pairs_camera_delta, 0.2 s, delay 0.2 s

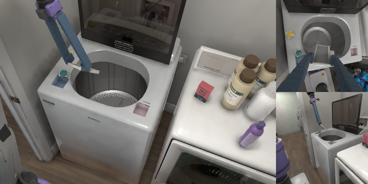R -270 -134 1119, 17 61 77, 83 33 -44, 81. Camera 985, 9 -60 -79

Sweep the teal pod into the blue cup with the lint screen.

position x=-64 y=-43 z=+21 rotation rx=-4.2 ry=-17.1 rz=-3.2 grip=-10
